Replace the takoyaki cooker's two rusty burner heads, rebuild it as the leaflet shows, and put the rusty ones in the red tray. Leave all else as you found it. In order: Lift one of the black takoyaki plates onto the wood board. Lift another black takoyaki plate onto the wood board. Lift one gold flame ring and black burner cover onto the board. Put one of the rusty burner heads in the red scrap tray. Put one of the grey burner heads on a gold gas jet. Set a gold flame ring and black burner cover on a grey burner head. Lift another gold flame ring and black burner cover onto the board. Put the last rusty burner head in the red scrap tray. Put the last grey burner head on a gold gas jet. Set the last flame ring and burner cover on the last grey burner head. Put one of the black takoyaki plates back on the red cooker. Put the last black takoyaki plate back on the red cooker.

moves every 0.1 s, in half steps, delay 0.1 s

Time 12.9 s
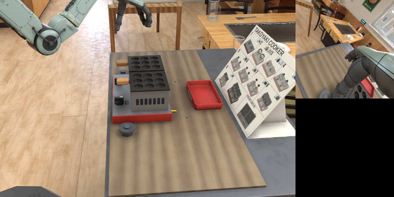C532 R483619595500600500587500549115t519487648i527625649m505626650r484626645e406609528

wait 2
Ri501500500m501500500r500488501
Ri502500500m502500500r500451492
Ri503500500m502500500r502430465
Rm502500500r503442438
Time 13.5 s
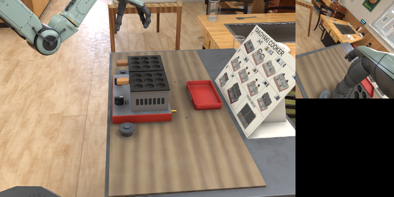C532 R483619595500600500587500549115t519487648i529625649m507626650r483590642e406609528

Rr503474446
hold
Rr500500492
Ri500499500
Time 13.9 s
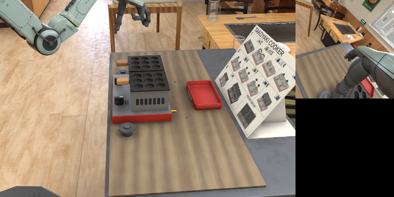C532 R483619595500600500587500549115t519487647i530625649m508626650r486548581e406609528

R499500486504504504500t500504501i500494501m500496500
R499502466511510509500t500507501i500491501m500493500
R499502448515516515500t500509501i500489500m500490500
R500502434518522518500t500510500i500490500m500490500
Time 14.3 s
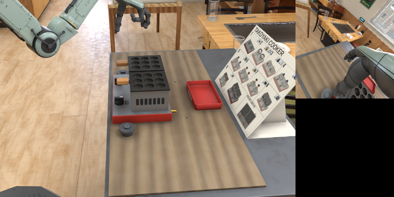C532 R483619590496600506589501545107t520493649i530617650m508620650r486548580e406610525

R497504428520522520500t500510500i500490500m500489500
R497506428522522520500t500511500i500490500m500489500
R497504430522522520500t500511500i500489500m500489500
R497504428520522520500t500511500i500490500m500490500
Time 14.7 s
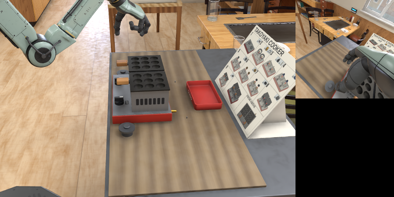C532 R482620575484596524595509529080t520506649i530603650m508606650r486548580e405615514

R497506428520522520500t500511500i500490500m500490500
R495506428520522520500t500510500i500489500m500489500
R495506428520522520500t500510500i500489500m500489500
R495506430520522520500t500509500i500495500m500494500
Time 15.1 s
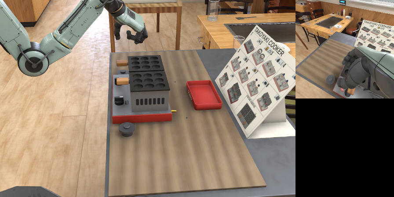C532 R480621562476588540597519517056t520518649i530591650m508594650r486548580e402618504

R495506430520522520500t500503500i500497500m500495500
R495506428520522520500t500503500m500496500
R495506428520522520500t500500499i500498500m500499500
R495508430520522520500t500509499i500495499m500497499r500500498
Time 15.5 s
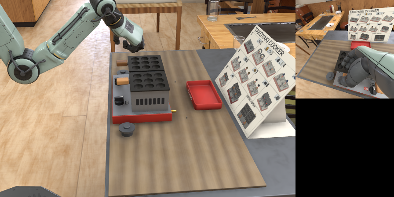C532 R479621545472575560594533503041t520525649i530584650m508585650r486548580e397621495

R495508430520522518500t500501500i501500500m500499500r500500499
R493508430520522520500t500502500i500499500m500498500
R493506430520522520500t500498500i500503500m500500501r500500501
R493508430520522520500t500499500
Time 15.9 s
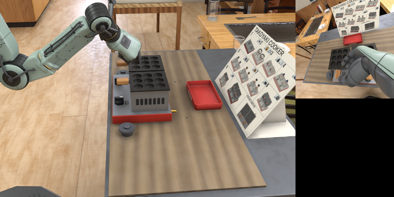C532 R478622530474559576588548493036t520529648i531583650m508584650r487548579e393622489

R493508430520522520500
R491508431520522518500
R492508432522522518500
R492508432522522520500
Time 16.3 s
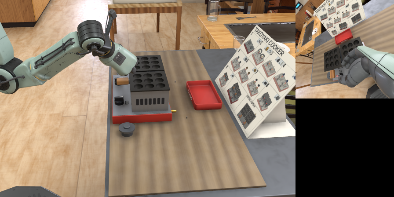C532 R477623515481542589578562488038t520528648i531585650m508584650r486548580e388623484

R492510434520522520500
R492514438520522520500
R493520446520522520500
R494528454520522520500
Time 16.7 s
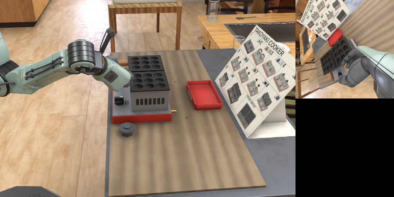C532 R475625501492524597565575487038t520528648i531585650m508584650r486548580e385624480

R493536465520522520500
R493544473520522518500
R494552480520522518500
R495560488520522520500
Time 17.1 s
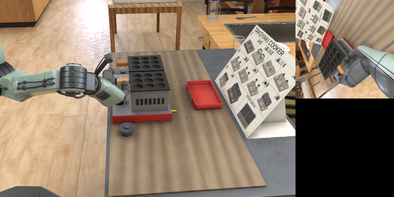C532 R475633493506508599551586490038t520528648i531585650m508584650r486548580e380625480

R499550506516518517500
R503530528509512509500
R505514530504506504500
R502506516
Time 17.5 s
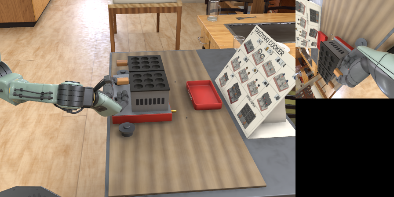C532 R475641495517499599541591494038t520528648i531585650m508584650r486548580e375626483

hold
hold
hold
hold
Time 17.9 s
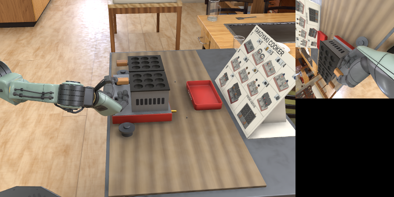C532 R475642497518498598540591494038t520528648i531585650m508584650r486548580e374626484

R500500504
R497502514
R496504526500502500500
R499504534
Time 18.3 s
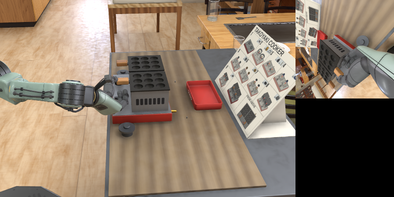C532 R475642498518498598541591494038t520528648i531585650m508584650r486548580e373626484

R501502536
R503500532
R504500526
R503500514
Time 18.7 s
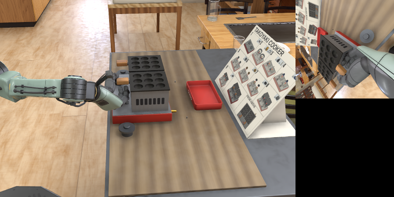C532 R476643506519498598541591494038t520528648i531585650m508584650r486548580e370626486

hold
hold
R502498500t500501500i500499500m500497499
R504498500t500504500i500496500m500494499
Rt500508500i500492500m500491499
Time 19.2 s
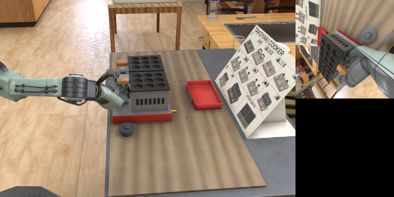C532 R476643507519498598541591494036t520528648i531584650m508582650r486548580e370626487

Rt500510500i500490500m500490500
Rt500510500i500499500m500494500
Rt500508500i500502499m500496500
Rt500502499i500495499
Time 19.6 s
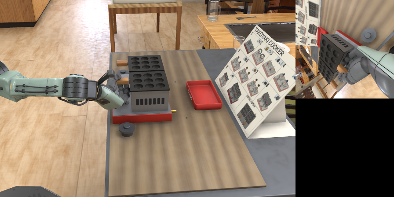C532 R476643507519498598540591494020t520538649i531580650m508572650r486548580e370626487

Rt501512495i499487497m500494497r500501497
Rt502518493i498483496m500491495r500500496
Rt502521492i498484495m499491495
Rt502524491i498483495m499492496r500500497
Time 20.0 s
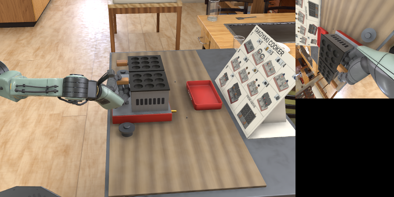C532 R476643507519498598540591494016t520539648i531578650m508569648r486549577e370626487

Rt502526490i498482495m499491496r500500497
R500498500r500500497
R500492500i497482494r500501497
R500484500r500501497
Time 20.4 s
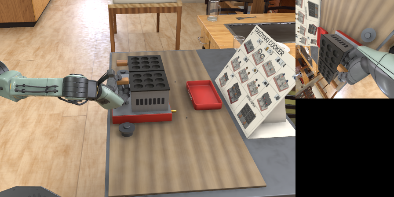C532 R476643507519498598540592494015t521540648i531578650m507569648r487548573e371626487

R500474500
R500464500t501525490i498481494r500501497
R500456500
R500456502
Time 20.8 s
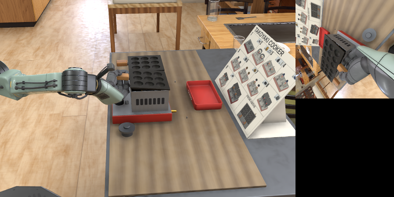C532 R477637507519499598539592493015t523540648i530580650m507568648r486550569e371626486

R500472502t497526490m500494497r500502498
hold
hold
hold
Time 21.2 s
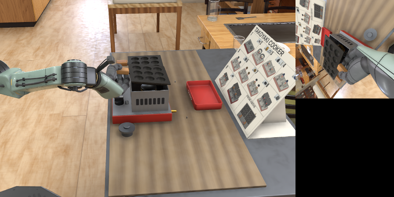C532 R477632507519499598539592493015t523540648i530580650m507568647r486552567e372626486

R491490471500502496500t496525490i499479493
R482482441500506496500
R476482418502508496500
R471488402502510496500
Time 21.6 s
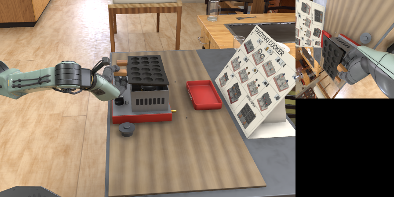C532 R475631501521499598539592492015t523540648i531580650m508568647r486552567e372626485

R470498398500512496500
R470510400500512496500t495525490i497480494
R471526404500512496500
R473542408500512496500
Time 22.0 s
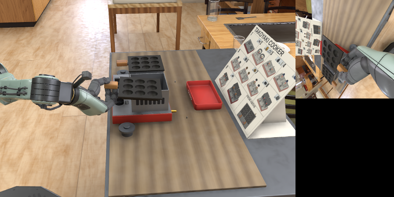C532 R469630479529499596539591489015t522540648i531579650m508568648r486552567e372626482

R476556414500510498500
R476566422500510498500
R477574428500512498500
R477576430500512496500
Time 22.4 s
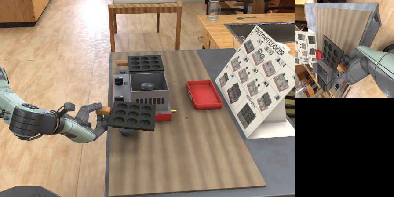C532 R463645457538499592538591485015t522540648i530580650m507568648r486552567e373625478

R479576432498512496500
R480576438498510498500t494525490m500494498
R486568455498508498500
R492560475
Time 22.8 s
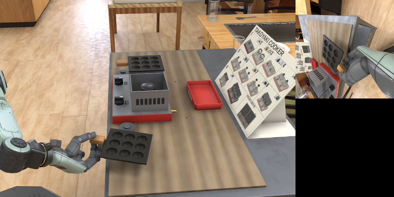C532 R459661443545498589538591483015t522540648i530580650m508569648r486552567e374625473

R495548492
R498534500
R500518500
hold
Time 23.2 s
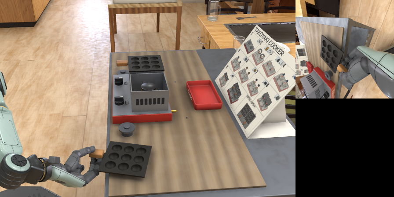C532 R459671441546499589537591482015t520541647i530579650m508569648r486552567e376624469

hold
hold
R498500500498502502500t497512496i499490497m500496498
Rt501500500i500500501m500499500
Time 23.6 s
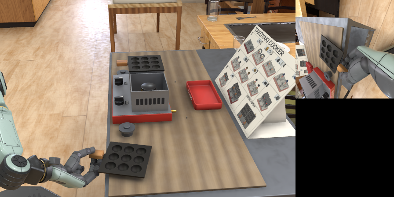C532 R459671441546499589537591481015t520541647i530579650m508569648r486552567e376624469

R498500498500500498500t500499500i500501500m500501500
hold
Rt499500499i500501499
Rt499499500m500501500
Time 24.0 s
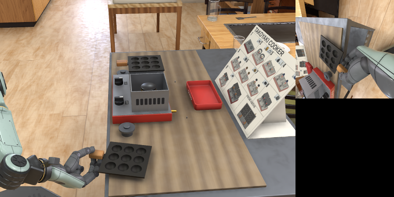C532 R459671440547499588537591481019t521538648i531581651m508571649r486552567e376624469

Rt499496500i500505500m500506500r500500501
R498500498t498490501i500507500m500513501r500498505
R495500490i500505500r500499506
R490500479i500500499r500499506
R483500467t500498500r500499506
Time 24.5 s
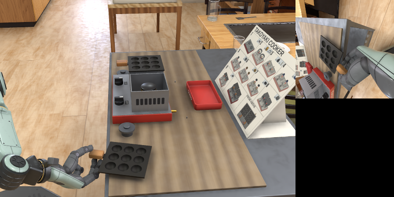C532 R458671439547500588537591481036t519530648i531587650m508582650r486551571e376624469

R478500462i500497500r500498505
R480500464r500498504
R485498471r500499503
R493498485
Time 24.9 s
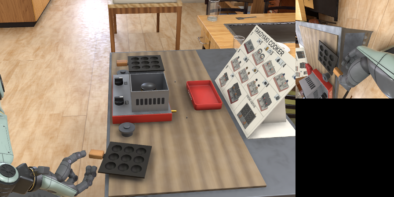C532 R454672432547499588537591481037t519528648i531585650m508584650r486549578e377622463

R498500496
hold
R500500500
R500494500
